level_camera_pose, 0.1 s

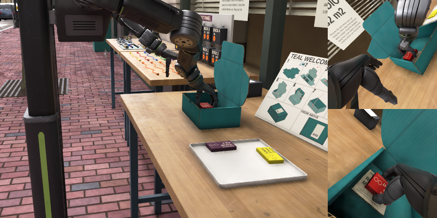R 181 401 1379, 0 100 0, 97 0 25, 40, tips 13 11 104, 18 64 105, 3 64 105, -11 63 102, -23 62 92. L 66 285 1518, 26 97 -5, -95 26 18, 81, tips 13 10 103, 18 -88 105, 3 -90 105, -11 -90 102, -24 -88 86. Base. Camera 1236, 0 29 96, 100 -1 0
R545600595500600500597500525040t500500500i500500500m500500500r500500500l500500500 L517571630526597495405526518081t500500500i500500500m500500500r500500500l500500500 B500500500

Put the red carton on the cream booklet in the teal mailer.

R545603595500600500597500525027t500501500r501500500l499500500 L517571630526597495405526518080i500499500r500501500l500501500
